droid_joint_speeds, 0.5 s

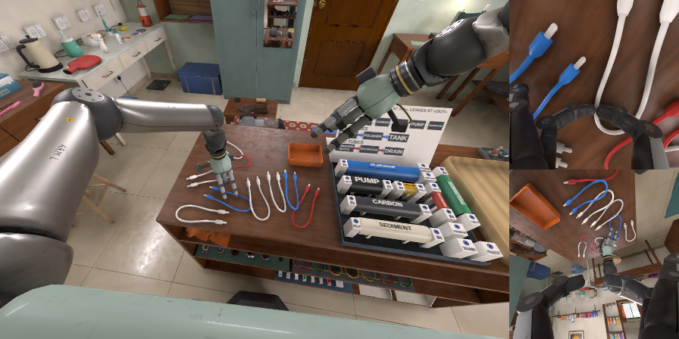R joints 103 57 -77 110 -71 23 1, 541 -145 1181, 20 58 -79, -91 41 7, 24, tips 0 -22 129, 23 101 131, 0 20 131, -23 101 131. L joints 92 23 -120 75 -62 12 -9, 592 182 824, -5 -3 -100, 89 46 -5, 0, tips 0 12 130, 23 -95 135, 0 -6 132, -23 -96 134. Torso joints 751. Base. Head 6 50. Camera 132 7 1472, 63 6 -77, 10 -100 0

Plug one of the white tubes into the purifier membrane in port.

[0.00, 0.00, 0.00, 0.00, 0.00, 0.00, 0.00, 0.81, 0.000, 0.000, 0.000, 0.000, 0.000, 0.000, 0.000, 0.000, 0.000, 0.000, 0.000, 0.000, 0.04, 0.02, 0.02, 0.04, -0.04, 0.01, 0.01, 1.00, 0.000, 0.000, 0.000, 0.000, 0.020, 0.011, 0.000, 0.000, 0.000, 0.000, 0.007, 0.005, 0.000, 0.000, 0.000, 0.000, 0.00, 0.00]
